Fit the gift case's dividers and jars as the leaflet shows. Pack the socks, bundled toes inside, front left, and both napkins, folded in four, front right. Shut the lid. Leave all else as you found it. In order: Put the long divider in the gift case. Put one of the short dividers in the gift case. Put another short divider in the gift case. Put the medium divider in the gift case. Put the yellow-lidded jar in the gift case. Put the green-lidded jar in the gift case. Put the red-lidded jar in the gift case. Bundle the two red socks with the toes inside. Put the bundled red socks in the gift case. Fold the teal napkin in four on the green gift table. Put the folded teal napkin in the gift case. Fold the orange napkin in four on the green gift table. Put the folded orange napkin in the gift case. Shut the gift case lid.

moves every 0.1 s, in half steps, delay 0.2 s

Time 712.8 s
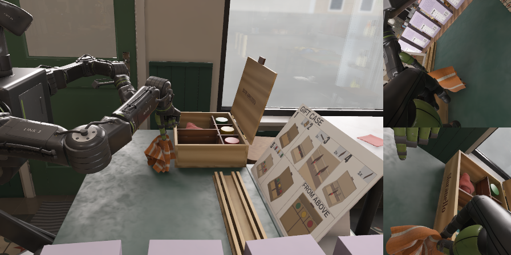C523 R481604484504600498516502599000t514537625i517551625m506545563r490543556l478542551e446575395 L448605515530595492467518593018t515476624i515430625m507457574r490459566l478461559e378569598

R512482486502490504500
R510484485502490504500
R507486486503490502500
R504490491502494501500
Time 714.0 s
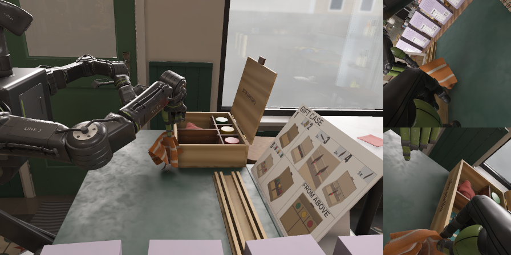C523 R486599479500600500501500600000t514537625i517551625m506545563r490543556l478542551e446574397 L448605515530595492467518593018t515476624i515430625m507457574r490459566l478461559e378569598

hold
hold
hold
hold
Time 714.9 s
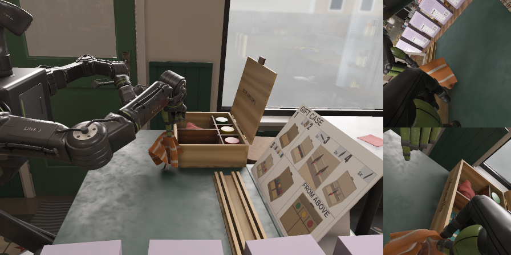C523 R486599479500600500501500600000t514537625i517551625m506545563r490543556l478542551e446574397 L448605515530595492467518593018t515476624i515430625m507457574r490459566l478461559e378569598

L510490456508490495500
L512486448509488494500
L513486444509488494500e570476469
L513486444509486494500e573470462
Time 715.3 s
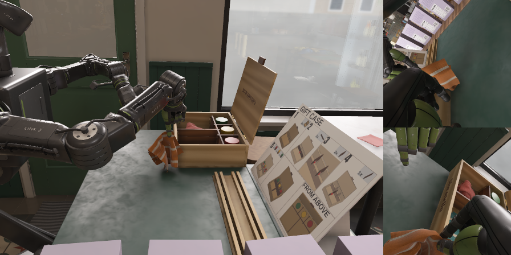C523 R486599479500600500501500600000t514537625i517551625m506545563r490543556l478542551e446574397 L449604510532595498463515592023t515480624i515427625m507457575r490459566l478461559e386568596

L513486444509486494500
L513486444509486494500
L515486443509486494500
L515490443509488494500
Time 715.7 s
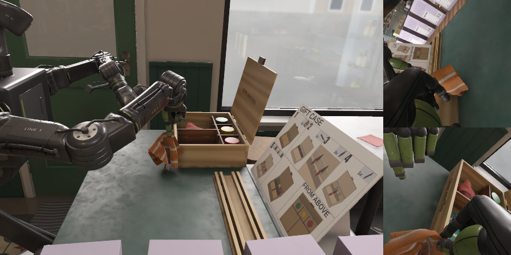C523 R486599479500600500501500600000t514537625i517551625m506545563r490543556l478542551e446574397 L453601498536593508454510588023t515480624i515427625m507457575r490459566l478461559e402562588

L517494444508490495500
L519498448508490495500
L522500448508490495500
L524502449507492497500
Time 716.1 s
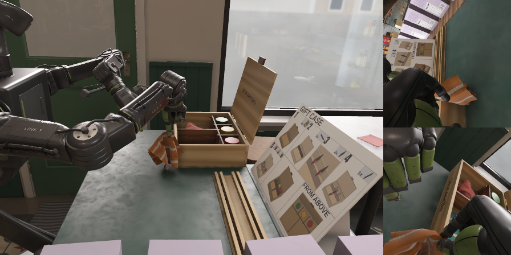C523 R486599479500600500501500600000t514537625i517551625m506545563r490543556l478542551e446574397 L457600486538591518447506584023t515480624i515427625m507457575r490459566l478461559e417557574

L526502450507492497500
L527504451507492497500e535488432
L526506453507492497500e530488436
L525512461506494499500
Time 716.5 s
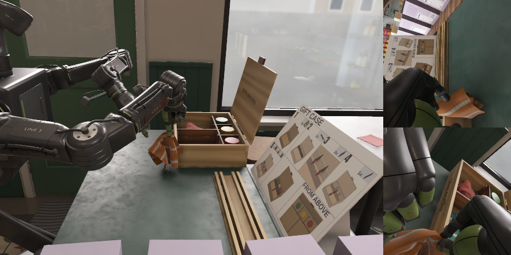C523 R486599479500600500501500600000t514537625i517551625m506545563r490543556l478542551e446574397 L463600475539589525441503581023t515480624i515427625m507457575r490459566l478461559e428555560

L525518473504496498500
L520526491
L516530505501498498500
L512526510
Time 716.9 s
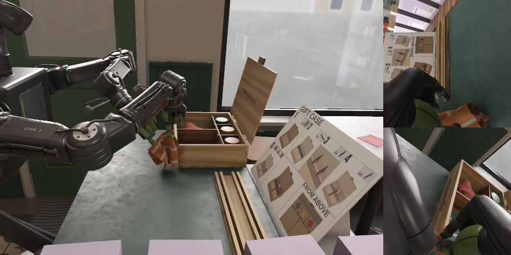C523 R486599479500600500501500600000t514537625i517551625m506545563r490543556l478542551e446574397 L469603467538587531437500578023t515480624i515427625m507457575r490459566l478461559e433554548

L507516507
hold
L497502501
L497498501
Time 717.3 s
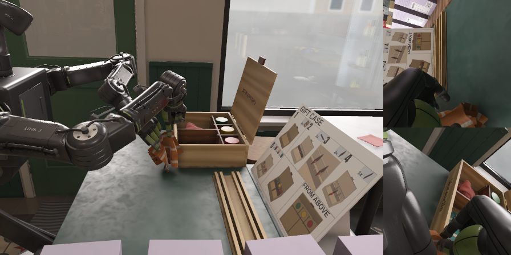C523 R486599479500600500501500600000t514537625i517551625m506545563r490543556l478542551e446574397 L472609468539586532436500577023t515480624i515427625m507457575r490459566l478461559e434558548

hold
hold
hold
hold
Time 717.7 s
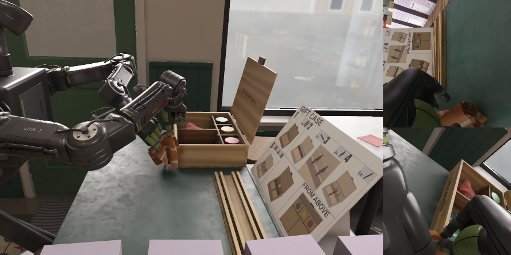C523 R486599479500600500501500600000t514537625i517551625m506545563r490543556l478542551e446574397 L472609468539586532436500577023t515480624i515427625m507457575r490459566l478461559e434558548

hold
hold
L502504504
L506512506
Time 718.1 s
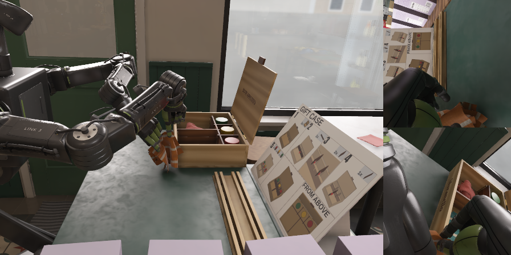C523 R486599479500600500501500600000t514537625i517551625m506545563r490543556l478542551e446574397 L472609468539586532436500577023t515480624i515427625m507457575r490459566l478461559e434558548

L507516504
L505514503
L503508502
hold
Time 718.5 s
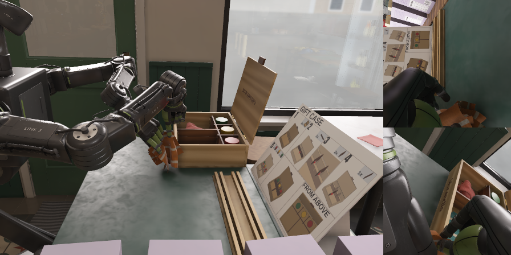C523 R486599479500600500501500600000t514537625i517551625m506545563r490543556l478542551e446574397 L474612469539586532436500577023t515480624i515427625m507457575r490459566l478461559e434559549

hold
hold
hold
hold
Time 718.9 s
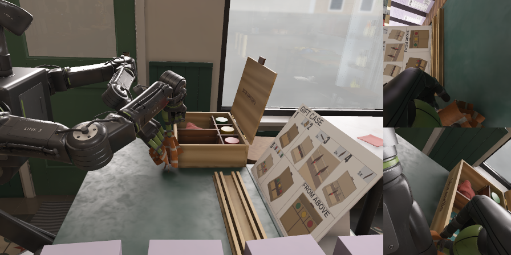C523 R486599479500600500501500600000t514537625i517551625m506545563r490543556l478542551e446574397 L474613469539586532436500577023t515480624i515427625m507457575r490459566l478461559e434560549

hold
Lt500494500i500505500
L497498501
Lt500495500i500505500
Lt500496500i500505500
Lt500496500i500505500
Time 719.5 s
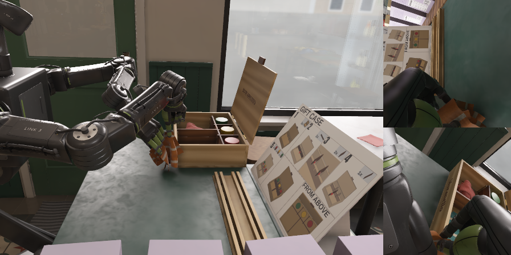C523 R486599479500600500501500600000t514537625i517551625m506545563r490543556l478542551e446574397 L474613470539586532436500577016t515475624i515431625m507457575r490459566l478461559e434560549

Lt500496500i500505500
Lt500496500i500505500
Lt500496500i500505500
Lt500496500i501506500
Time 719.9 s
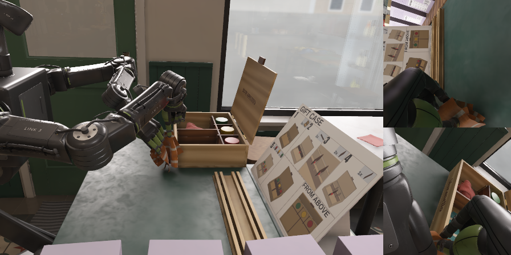C523 R486599479500600500501500600000t514537625i517551625m506545563r490543556l478542551e446574397 L474613470539586532436500577008t515470624i515437626m507457575r490459566l478461559e434560549

Lt500496500i501506500
Lt500496500i501506500
Lt500495500i501506500
Lt500495500i501506499
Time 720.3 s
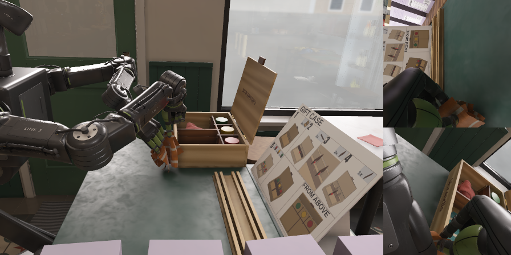C523 R486599479500600500501500600000t514537625i517551625m506545563r490543556l478542551e446574397 L474613470539586532436500577000t515465624i516444626m507457575r490459566l478461559e434560549

Lt500495500i501506499
Lt500494499
Lt500493499i500502499
Lt501490497i501508497m500500499
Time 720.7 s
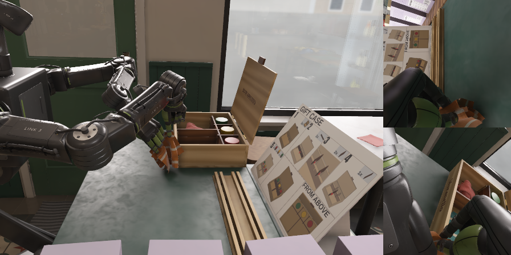C523 R486599479500600500501500600000t514537625i517551625m506545563r490543556l478542551e446574397 L474613470539586532436500577000t515463625i517448626m507457575r490459566l478461559e434560549

Lt501483494i502515494m500500497r500500497l501500497
Lt502477491i504521491
Lm500500497r500500497
Li504520491m500500497r500500497l501500498
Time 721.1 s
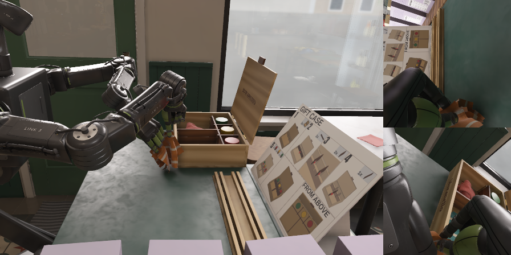C523 R486599479500600500501500600000t514537625i517551625m506545563r490543556l478542551e446574397 L474613470539586532436500577000t515463625i517449625m507456573r490459564l479461558e434560549

Lt502477492m500500497l501500498
Lm500500497r500500497l500500498
Lm500500497l500500498
Lm500500497r500499497l500500498
Lm500500497l500499498
Lm500500497r500499498l500499498
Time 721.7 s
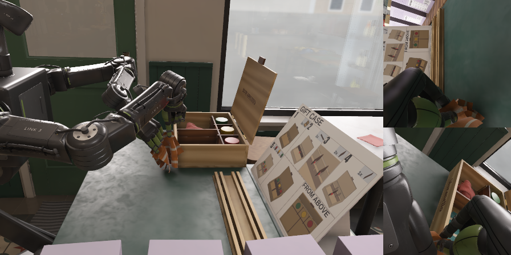C523 R486599479500600500501500600000t514537625i517551625m506545563r490543556l478542551e446574397 L474613470539586532436500577000t515461625i516447626m507456567r490460559l479460554e434560549

Lm500499498r500499498
Lm500499498l500499499
Lr500499499
Lr499498499
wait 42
R499496497 L496494499497504501500
R499496494 L492490497496508502500
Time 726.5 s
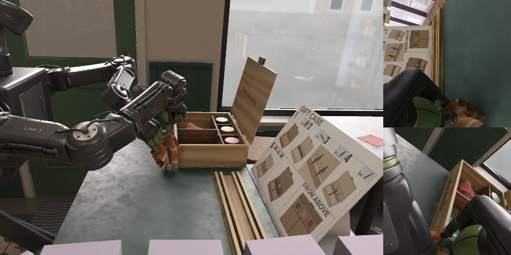C523 R486599479500600500501500600000t514537625i517551625m506545563r490543556l478542551e446574397 L474613470539586532436500577000t515461625i516447626m507455563r489457556l478459551e434560549

R498494492 L491484496496514502500
R499492487501498498500 L488478497495520504500
R500490486 L485474497493524507500
R500490486501498498500 L485472497490526508500e482488531
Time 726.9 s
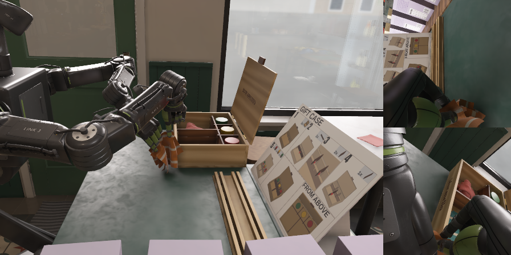C523 R486598478500600500501500600000t514537625i517551625m506545563r490543556l478542551e446574396 L473611469540588527443501582000t515461625i516447626m507455563r489457556l478459551e433560551

R500492486504498498500 L484470499492526509500e482488531
R498492484504498498500 L484470502493526510500
R499492483503496499500 L489470502493526510500
R498494484503496499500 L489470502493526510500
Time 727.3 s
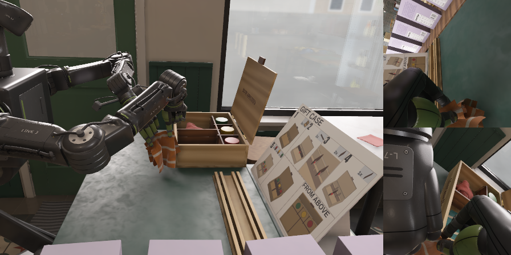C523 R486597474502600502500498600000t514537625i517551625m506545563r490543556l478542551e446574393 L469605468538592514460503592000t515461625i516447626m507455563r489457556l478459551e429558558

R500496486501498498500 L490470501494524513500
R499496487502498497500 L492472502495522511500
R498496492503498499500 L493480500497516508500
R497496493503498499500e501494496 L496488499498510506500
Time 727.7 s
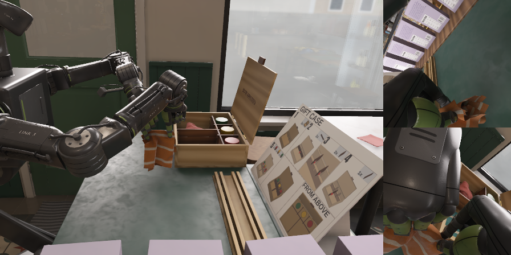C523 R487596471503600504497496600000t514537625i517551625m506545563r490543556l478542551e445575391 L468599468531595503477505597000t515461625i516447626m507455563r489457556l478459551e427558562

L497492501
hold
L497498501500500500500
hold
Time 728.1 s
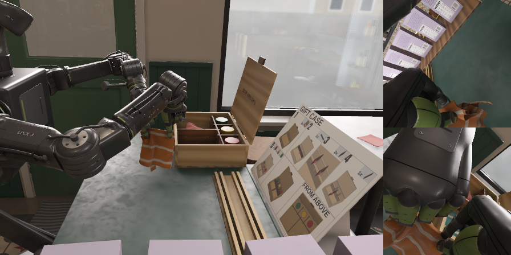C523 R487595470503600506496494600000t514537625i517551625m506545563r490543556l478542551e444574389 L467597468528596499484505599000t514461625i516447626m507455563r489457556l478459551e426558563

hold
hold
hold
R499498502
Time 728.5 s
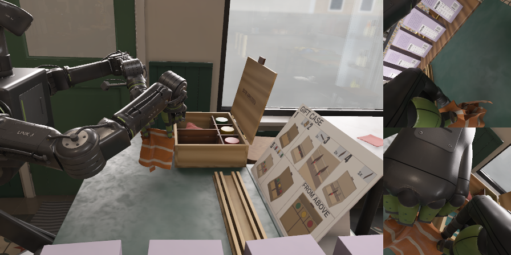C523 R487595470503600506496494600000t514537625i517551625m506545563r490543556l478542551e444574389 L467597468528596499484505599000t514461625i516447626m507455563r489457556l478459551e426558563

hold
hold
hold
hold
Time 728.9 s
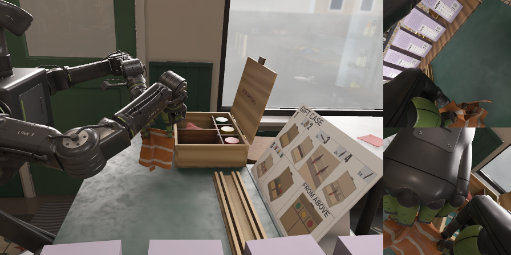C523 R487595470503600506496494600000t514537625i517551625m506545563r490543556l478542551e444574389 L467597468528596499484505599000t514461625i516447626m507455563r489457556l478459551e426558563

hold
hold
hold
hold
